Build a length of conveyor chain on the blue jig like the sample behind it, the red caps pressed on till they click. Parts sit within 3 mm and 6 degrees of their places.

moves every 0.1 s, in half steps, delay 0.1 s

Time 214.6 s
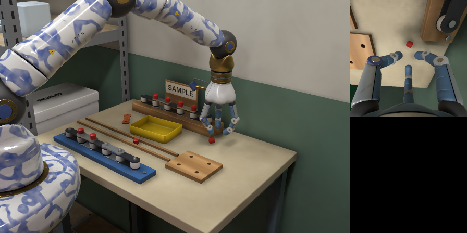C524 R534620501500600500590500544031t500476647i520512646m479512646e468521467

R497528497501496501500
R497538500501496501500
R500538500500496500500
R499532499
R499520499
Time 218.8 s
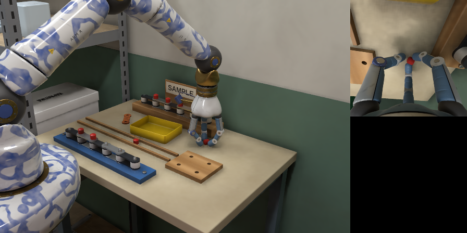C524 R524630501500600500586500552018t500485647i515509647m485509647e466520469

Rt500505500i501500500m500500499
Rt500505500i501500500
Rt500505500m500501499
Rt500505500
Rt500504498i493496497m506497498
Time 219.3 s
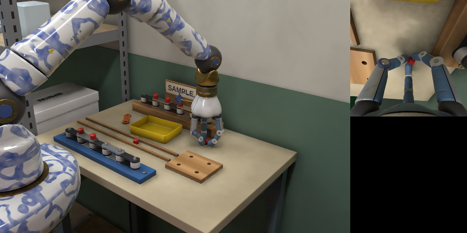C524 R524630501500600500586500552013t500492647i516509647m485509646e466520469

Rt500507495i487493493m512493494
Rt500510493i482490490m517490491
Ri484492491m515491491
hold
hold
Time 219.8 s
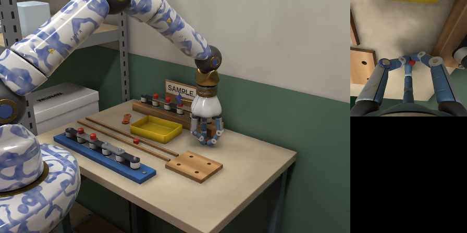C524 R524630501500600500586500552008t500494645i514506646m487507646e466520469

R500484500m515493492
R501466499500502500500
R501460499506512500500
R501466499515526502500
R504474496521540505500
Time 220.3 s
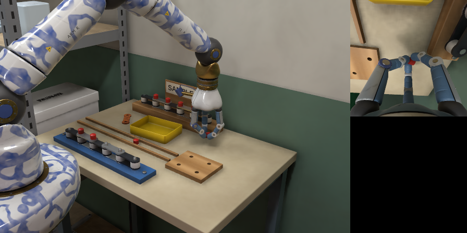C524 R524624501500600504589498546008t500494645i514506646m487507646e464517467

R506482495525550507500
R507488496528552510500
R510490493529552514500
R513492494529552517500
R513494494527552518500
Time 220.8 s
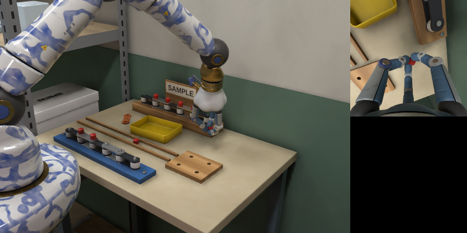C524 R526620501499596528600501501008t500494645i514506646m487507646e466512458

R513496494529550520500
R513498494529548523500
R514500495527546527500
R514500495528544528500
R516502494528544531500t500508495i484494492m516493491
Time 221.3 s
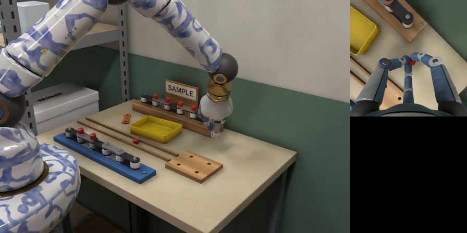C524 R530619500499585552587526459008t500494645i514506646m487507646e471512448

R515504492528542534500
R514504495528542537500
R514504495528540537500
R513504494528536539500
R513506494528534542500
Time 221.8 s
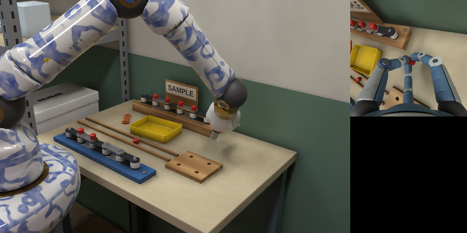C524 R534620499499568573552563442008t500494645i514507646m487507646e479517439

R512508495528532542500
R512512495528530542500
R514518495524524541500
R513524496518518532500
R509530498511510517500
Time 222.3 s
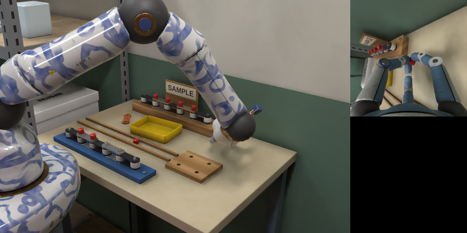C524 R537623499498549587507587452008t500494645i514507646m487507646e487528431

R503532497
R501524499t500507496i484493491m517493490
R500512500t500505497i488495494m513495493
R500504500500500500500t500502499i496498498m504498498
Rt500499500i500501500m499500500
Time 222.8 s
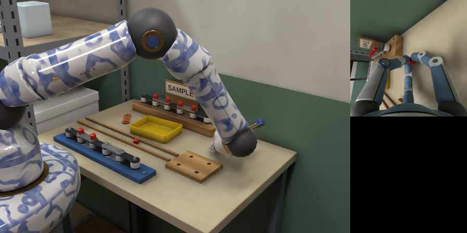C524 R538629498498546589501589454008t500494645i514506646m487507645e490535430

Ri501501500m499501500
Rt500498500i501501500m498501500
Rt500498500i502501500m498501500
Rt500492500i505503500m495503500
Rt500487501i507505500m493505500
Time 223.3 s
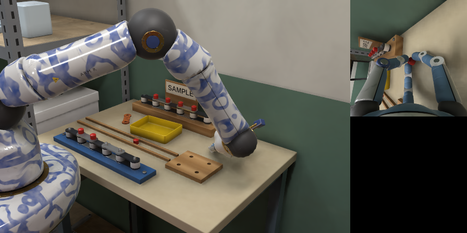C524 R538629498498546589501589454014t500491645i516508646m484508646e490535430

Rt500488501i505504500m495504501
Rt500492501i501502500m498502501
Rm501500500
Rm502500500
R500498500t500499500m501500500
R499488501t500499500
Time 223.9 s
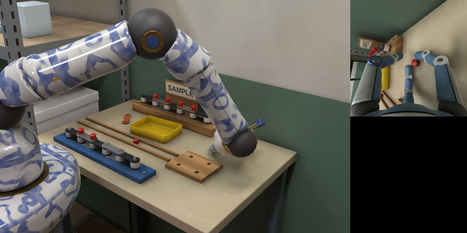C524 R538629498498546589501589454030t500478646i520512646m480512646e490535430

R499476501
R499476501489500499500
R499482501477500499500
R498488504472500499500
R500492503470500500500
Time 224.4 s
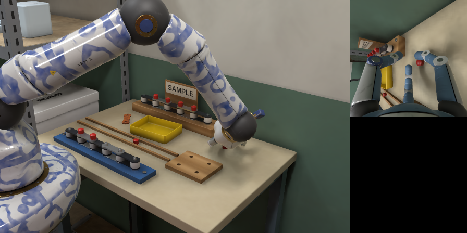C524 R538624498498555584501584445031t500477646i520512646m480512647e487529432

R499494501470500500500
R499496501469500499500
R498494504469500499500
R500494506469500499500
R498496504469500499500
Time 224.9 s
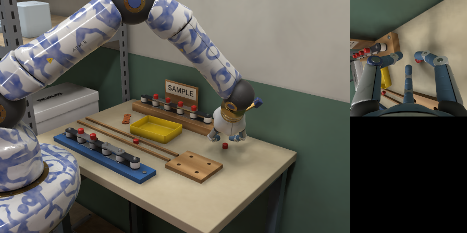C524 R538623498499576565502565424031t500477646i520512646m480512647e480521443

R498496504469500499500
R498496504470500500500
R500496506470500500500
R500496506469500499500
R498496504469500499500
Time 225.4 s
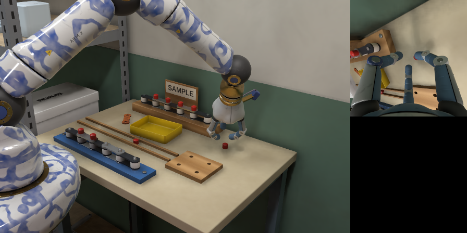C524 R538623499499591542502542409031t500477646i520512646m480512647e474519455

R498496504469500499500
R501496504469500499500
R500496506469500499500
R498498504470500500500
R498496504472500499500
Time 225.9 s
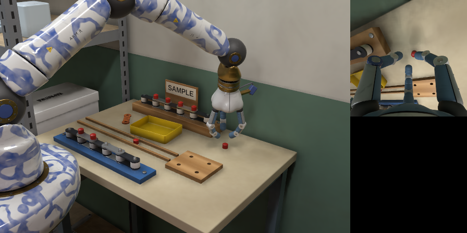C524 R538621499500599514502514401031t500477646i520512646m480512647e468522468

R498496504475500499500
R498494504
R500494503
hold
R500498500
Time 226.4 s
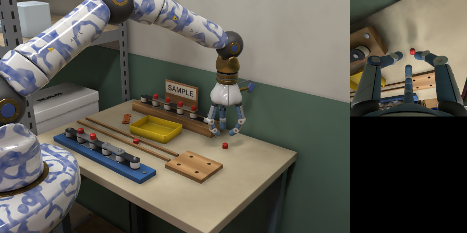C524 R538620499500600500502500400031t500477646i520512646m480512647e466526474

hold
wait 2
R505514490
R509530483
R509540486
R505544493t500502500i498499500m502499500
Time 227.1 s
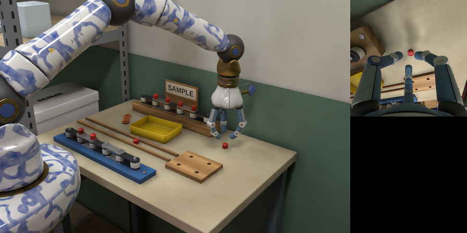C524 R539623498500600500502500400031t500477646i520512646m480512647e467528474

R500534497t500505500i496498500m504497500
R500520500
R499506501t500505500i496498500m504497500
Rt500505500i496498500m504498500
Rt500505500i496498500m504498500
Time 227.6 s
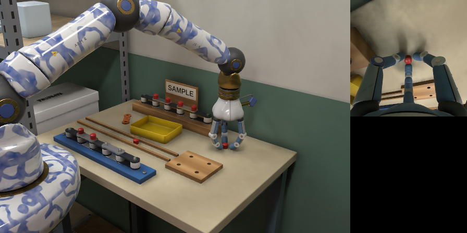C524 R539630497500600500503500400022t500482646i517510646m484509646e469531475

Rt500505500i496498500m504498500
Rt500505500i496497500m504498500
Rt500503498i496497498m504498498
R500502500499500501500t500509495i488493493m512493493
Rt500515491i481489487m519489487
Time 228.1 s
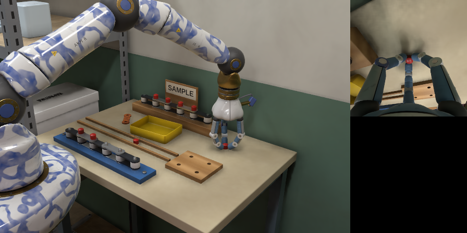C524 R539630497500600500503500400013t500487647i513508647m487508647e469531475

Rt500516491i480488486m520488486
R500500500m520489487
hold
hold
R499484499
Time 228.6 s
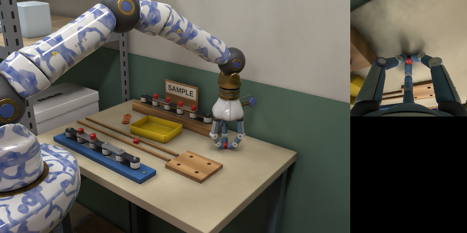C524 R539631497500600500503500400011t500488646i512507646m488506645e470532475

R490466498
R464456493500494500500
R436456486500488500500
R415464481500482500500
R405474479500478500500
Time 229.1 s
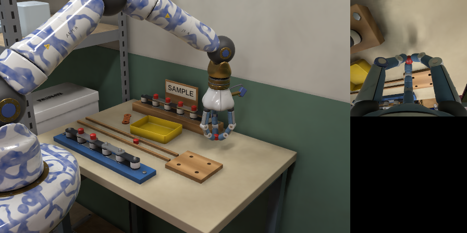C524 R529622495500600500508500400011t500488646i512507646m488506645e463522474

R401480477500476500500e430432483
R399482478500476500500e432440479
R399482478499476501500e435442467
R398482477499476501500
R399484476500478500500
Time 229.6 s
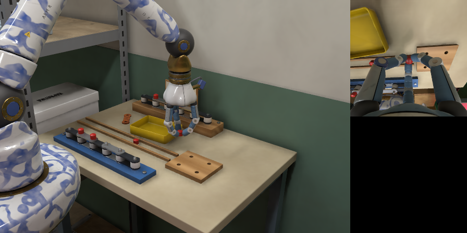C524 R503616489501600501530501405011t500488646i512507646m488506645e444503467

R399484478500478500500m520491488
R399482478499476501500
R401482477499476501500
R399484476499476501500
R399486476499478501500
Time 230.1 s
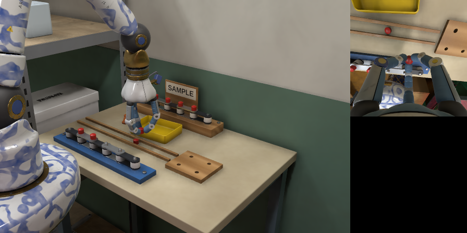C524 R476611484501600502550501413011t500488646i512507646m488507645e428491453

R408494479500484500500
R422502482500490500500
R447512489499494501500
R471520494
R487520498
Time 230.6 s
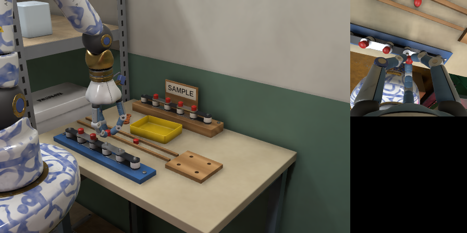C524 R455612479502600502559500419011t500488646i512507646m488507645e420486439

R497512500
hold
hold
hold
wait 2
R501504499503500500500
